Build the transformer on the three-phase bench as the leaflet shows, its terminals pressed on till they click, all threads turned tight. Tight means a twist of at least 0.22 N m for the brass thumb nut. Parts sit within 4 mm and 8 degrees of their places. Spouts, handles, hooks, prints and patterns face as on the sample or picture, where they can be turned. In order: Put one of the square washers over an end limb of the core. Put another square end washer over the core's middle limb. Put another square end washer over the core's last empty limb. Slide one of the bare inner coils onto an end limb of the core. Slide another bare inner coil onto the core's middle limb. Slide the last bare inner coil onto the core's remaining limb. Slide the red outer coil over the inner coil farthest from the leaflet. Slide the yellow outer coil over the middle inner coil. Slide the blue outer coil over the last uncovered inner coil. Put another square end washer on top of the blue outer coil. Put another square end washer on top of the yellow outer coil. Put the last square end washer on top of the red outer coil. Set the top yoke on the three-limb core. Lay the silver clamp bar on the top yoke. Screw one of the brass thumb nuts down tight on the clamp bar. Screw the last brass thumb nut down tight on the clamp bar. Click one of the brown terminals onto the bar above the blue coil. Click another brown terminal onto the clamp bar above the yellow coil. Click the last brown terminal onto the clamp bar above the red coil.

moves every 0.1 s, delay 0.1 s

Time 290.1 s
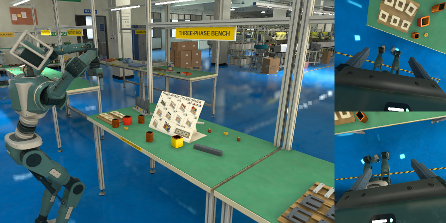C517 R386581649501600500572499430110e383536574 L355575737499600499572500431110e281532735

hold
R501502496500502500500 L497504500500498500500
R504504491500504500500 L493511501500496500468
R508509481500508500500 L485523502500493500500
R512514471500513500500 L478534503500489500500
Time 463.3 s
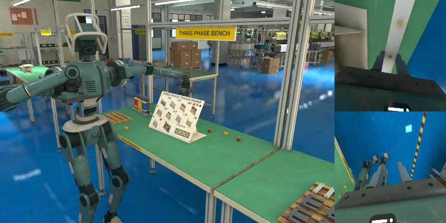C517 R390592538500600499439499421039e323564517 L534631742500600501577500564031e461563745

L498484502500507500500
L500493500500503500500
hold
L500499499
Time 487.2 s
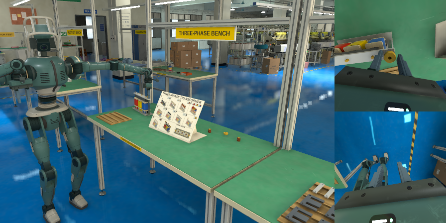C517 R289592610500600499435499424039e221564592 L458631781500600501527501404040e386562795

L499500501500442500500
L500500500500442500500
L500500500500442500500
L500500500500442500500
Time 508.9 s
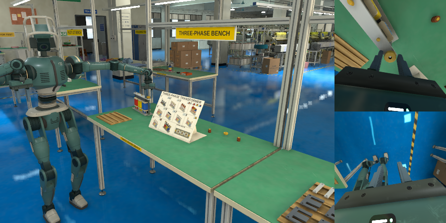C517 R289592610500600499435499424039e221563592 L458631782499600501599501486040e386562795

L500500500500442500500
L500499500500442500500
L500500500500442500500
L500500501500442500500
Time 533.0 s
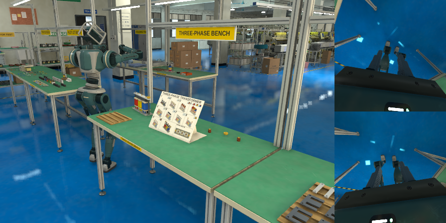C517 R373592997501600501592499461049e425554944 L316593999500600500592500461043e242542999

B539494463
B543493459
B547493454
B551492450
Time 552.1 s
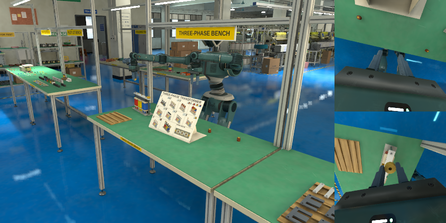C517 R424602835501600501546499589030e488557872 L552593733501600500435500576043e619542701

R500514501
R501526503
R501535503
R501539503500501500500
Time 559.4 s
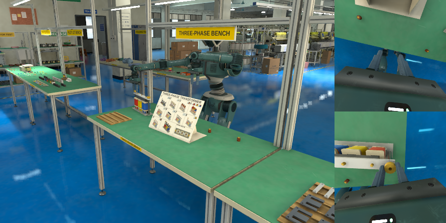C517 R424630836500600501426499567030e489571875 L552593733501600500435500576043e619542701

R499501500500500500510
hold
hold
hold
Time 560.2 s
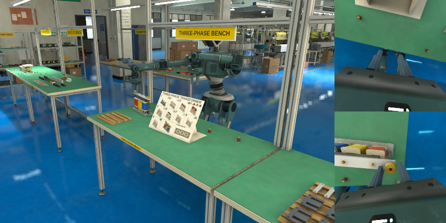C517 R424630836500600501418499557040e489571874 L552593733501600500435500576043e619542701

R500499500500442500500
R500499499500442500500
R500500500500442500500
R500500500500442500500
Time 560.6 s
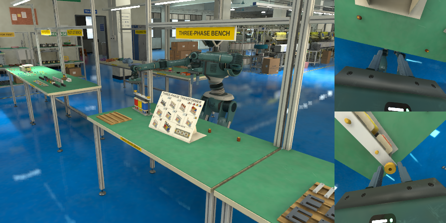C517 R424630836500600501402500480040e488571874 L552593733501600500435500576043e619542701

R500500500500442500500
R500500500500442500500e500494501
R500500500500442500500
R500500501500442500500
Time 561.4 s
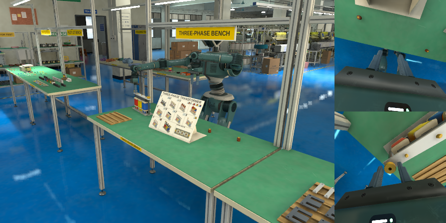C517 R424630836500600502530501404040e488569874 L552593733501600500435500576043e619542701

R500500500500442500500
R500500500500442501500
R500500500500442500500
R500500501500442500500
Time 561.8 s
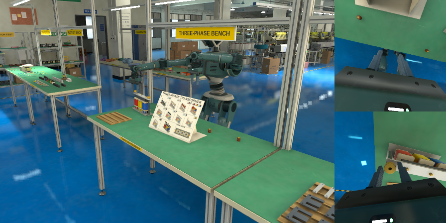C517 R424630836500600501591501458040e488569875 L552593733501600500435500576043e619542701

R500500500500442500500
R500500500500442500500
R500500500500442500500
R500500500500442500500
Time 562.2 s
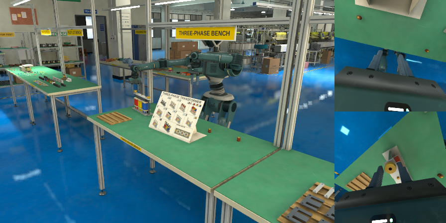C517 R424630836500600501592499539040e488569875 L552593733501600500435500576043e619542701

R500500500500442500500
R500500500500442500500
R500500500500442500500
R500500500500442500500
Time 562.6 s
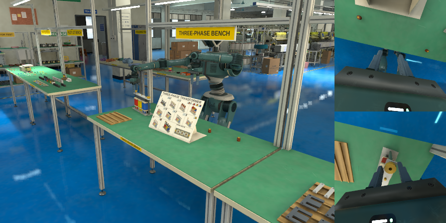C517 R424630836500600501533499594040e488569875 L552593733501600500435500576043e619542701

R500500500500446500460
R500501500500465500500
hold
hold
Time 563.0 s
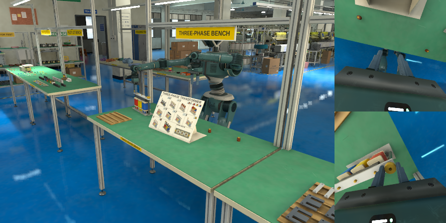C517 R424630836500600501464499593031e488569875 L552593733501600500435500576043e619542701

R500501500500500500500
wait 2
R500501500500523500500
R500501500500546500500
R500501500500557500500
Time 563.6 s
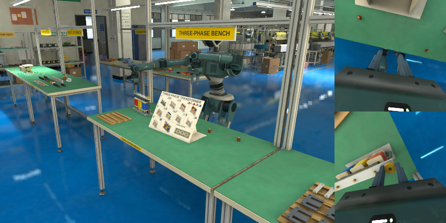C517 R424630836500600501473499596030e488569875 L552593733501600500435500576043e619542701

R500501500500558500500
R500501500500558500500
R500501499500558500500
R500501499500558500500e500496500
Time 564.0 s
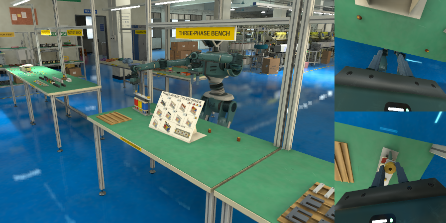C517 R424630836500600501552499585030e488570875 L552593733501600500435500576043e619542701

R500501499500559500500
R500501500500559500500
R500501500500558500500
R500501499500558500500
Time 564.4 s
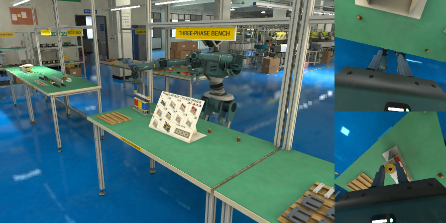C517 R424630836500600501598500518030e488569875 L552593733501600500435500576043e619542701

R499501499500558500500
R499501499500558500500
R499501499500558500500
R499501499500558500500
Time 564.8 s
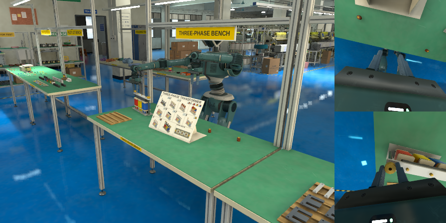C517 R424630836500600501580501440030e488569874 L552593733501600500435500576043e619542701

R499501500500558500500
R499501499500558500500
R499501499500558500500
R499501499500558500500
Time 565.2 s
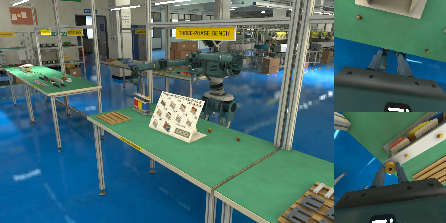C517 R424631836500600501509501400030e488570874 L552593733501600500435500576043e619542701

R499501500500558500500
R499501500500558500500
R499500500500558500500
R499500500500558500500
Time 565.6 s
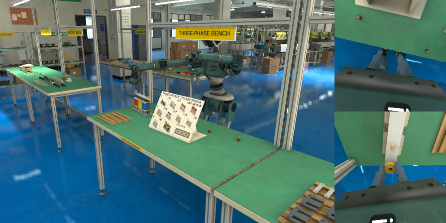C517 R424631836500600501432501426030e488570874 L552593733501600500435500576043e619542701

R499500500500558500500
R499500500500558500500
R499500500500559500500
R499500500500559500500
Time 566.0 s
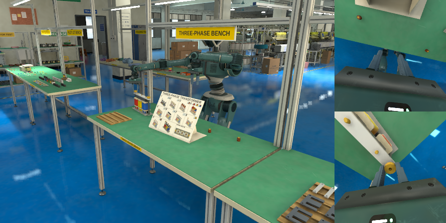C517 R424631836500600501400500500030e488571874 L552593733501600500435500576043e619542701

R500500500500554500500
R500500500500534500500
R500500500500514500500
hold
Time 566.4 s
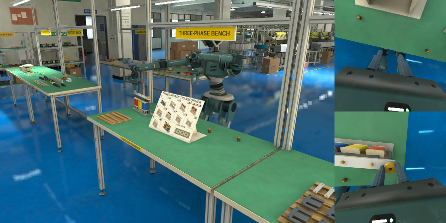C517 R424631836500600501424499566030e488571874 L552593733501600500435500576043e619542701

hold
R500500500500499500510
hold
hold
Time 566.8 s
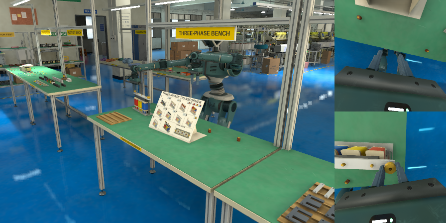C517 R424631836500600501426499567030e488571874 L552593733501600500435500576043e619542701

hold
hold
hold
R500500500500497500500
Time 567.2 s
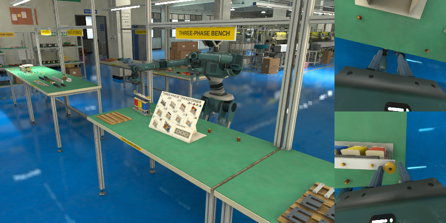C517 R424631836500600501426499567040e488571874 L552593733501600500435500576043e619542701

R500500500500477500500
R499500500500456500500
R499500500500444500500
R500500500500442500500
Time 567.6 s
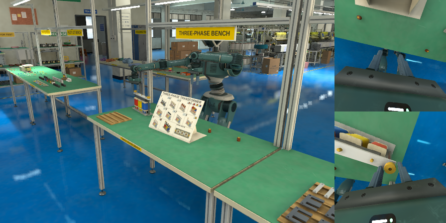C517 R424631836500600501405500532040e488571874 L552593733501600500435500576043e619542701

R500500500500442500500
R500500500500442500500
R500500499500442500500
R500500499500442500500
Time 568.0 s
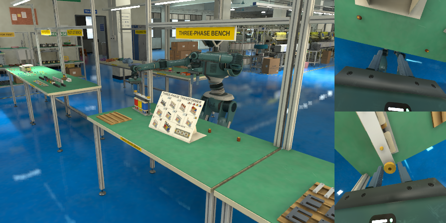C517 R424631836500600501413501451040e488571874 L552593733501600500435500576043e619542701

R500500500500442500500
R500500500500442500500
R500500500500442500500
R500500500500442500500
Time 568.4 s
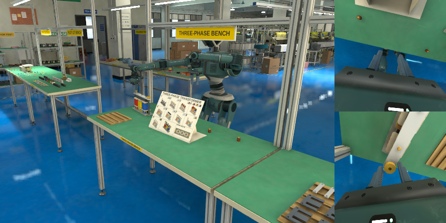C517 R424631836500600502478502402040e488571874 L552593733501600500435500576043e619542701

R500500500499442500500
R500500500499442500500e500495502
R500500500500442500500
R500500500500442500500
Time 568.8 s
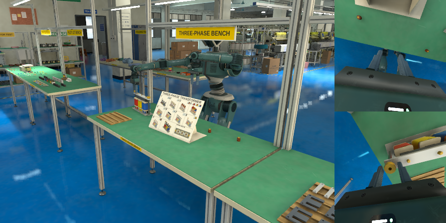C517 R424631836500600501558501418040e488570874 L552593733501600500435500576043e619542701

R500500500500442500500
R500500501500442500500
R500500501500442500500
R500500500500442500500
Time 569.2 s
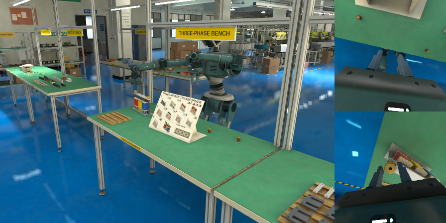C517 R424631836500600501599500488040e488569874 L552593733501600500435500576043e619542701

R500500500500442500500
R500500500500442500500
R500500500500442500500
R500500500500442500500
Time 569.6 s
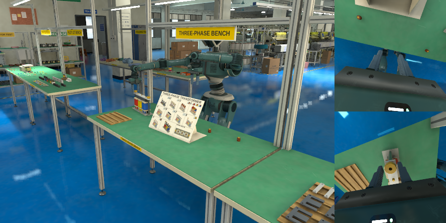C517 R424631836500600502576499565040e488569874 L552593733501600500435500576043e619542701

R500500500500442500500
R500500500500442500500
R500500500500442500500
R500500500500446500460
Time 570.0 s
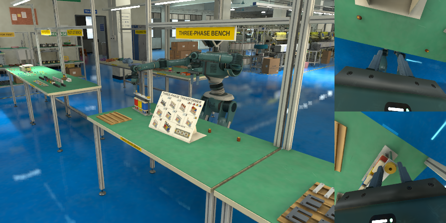C517 R424631836500600502502498600040e488569874 L552593733501600500435500576043e619542701

R500501500500466500500
R500501500500487500500
hold
hold
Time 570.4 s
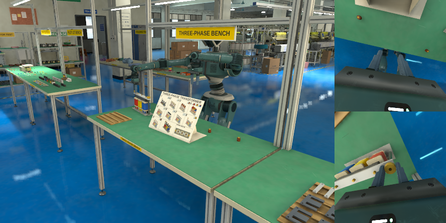C517 R424631836500600501462499592030e488569874 L552593733501600500435500576043e619542701

hold
R500501500500523500500
R500501500500546500500
R500501500500557500500
R500501500500558500500
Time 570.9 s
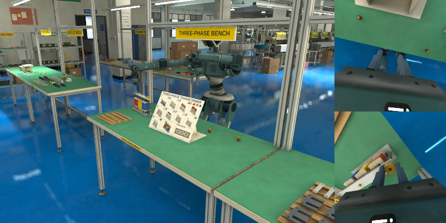C517 R424631836500600502492498600030e488569874 L552593733501600500435500576043e619542701

R500501500499558500500
R500501499499558500500
R500501499500558500500
R500501499500558500500
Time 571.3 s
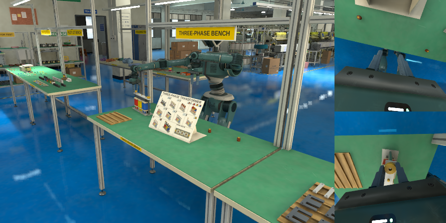C517 R424631836500600501569499573030e488570874 L552593733501600500435500576043e619542701

R500501499500558500500e500496500
R500501499500558500500
R500501499499558500500
R499501499500558500500
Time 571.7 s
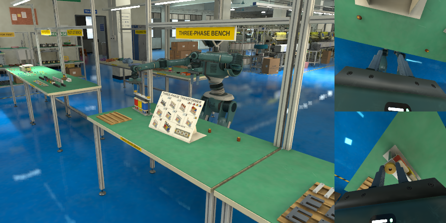C517 R424631836500600502600500498030e488569874 L552593733501600500435500576043e619542701

R499501499500558500500
R499501499500559500500
R499501499500558500500
R499501499500558501500
